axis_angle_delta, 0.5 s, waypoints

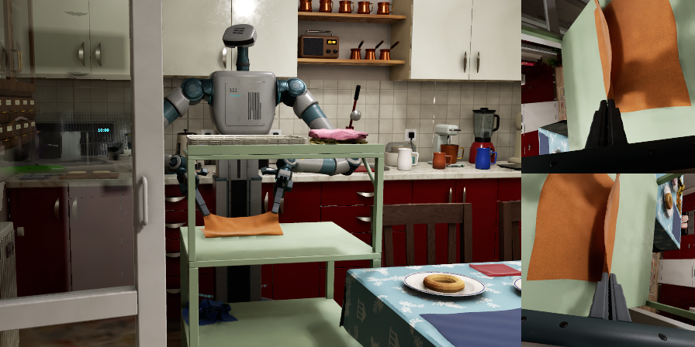R 587 -234 881, 65 35 -67, 72 0 70, 2. L 587 36 881, 65 -34 -68, -72 0 -70, 2. Base. Camera 2793 -467 1301, -97 20 -12, 20 98 1

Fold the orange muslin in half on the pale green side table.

right position: -4.5 0.0 -2.3; rotation: -0.03 -1.00 0.01 4.7; gripper: 0.1
left position: -4.5 0.0 -2.3; rotation: -0.05 -1.00 0.00 4.9; gripper: 0.2
base: 0.0 0.0 0.0
